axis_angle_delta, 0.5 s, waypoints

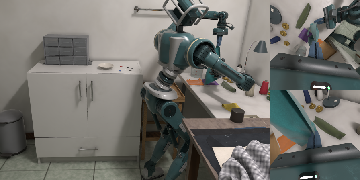R 448 48 877, 66 53 -53, 62 -78 0, 2. L 440 101 1110, 0 0 -100, -99 -13 0, 1. Base. Camera -842 -1400 1416, 36 87 -35, 93 -37 4

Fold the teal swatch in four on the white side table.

right position: -0.5 -0.7 0.1; rotation: -0.62 0.59 0.52 3.3; gripper: 0.0
left position: -0.2 0.1 -0.2; rotation: -0.67 -0.06 -0.74 1.3; gripper: 0.0
base: 0.0 0.0 0.0
